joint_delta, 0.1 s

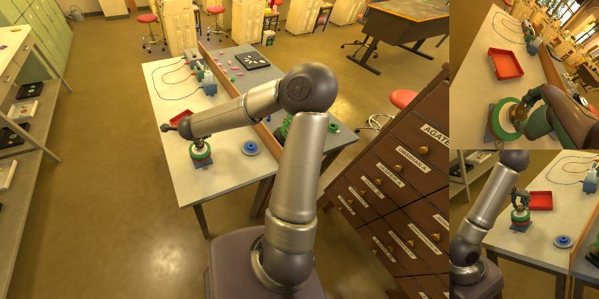R joints 12 40 53 106 -86 53 102, 540 182 124, 0 -1 -100, 97 -25 0, 25, tips 19 26 124, 23 69 125, 5 63 124, -10 42 56, -22 42 51. Torso joints 615. Camera 16 143 734, 61 -8 -79, -13 -99 0

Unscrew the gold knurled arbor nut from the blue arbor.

R523494509516478449458485t498532488i499483495m500490496r500500500l500500500
